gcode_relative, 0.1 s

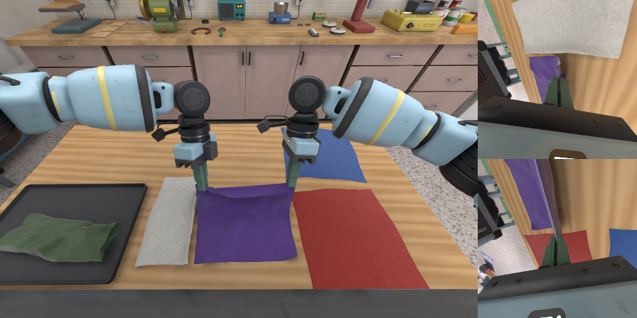R 434 -133 971, -42 5 -91, 91 0 -42, 3. L 427 91 966, -42 -5 -91, 87 -31 -38, 3. Base. Head 0 49. Camera 169 0 1357, 66 0 -75, 0 -100 0

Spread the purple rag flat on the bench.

T1 G91 G1 X8.1 Y0.3 Z-7.2 A-0.2 B0.7 C0.0 S5.6
T2 G91 G1 X8.1 Y-0.4 Z-7.4 A0.6 B0.8 C1.1 S5.5
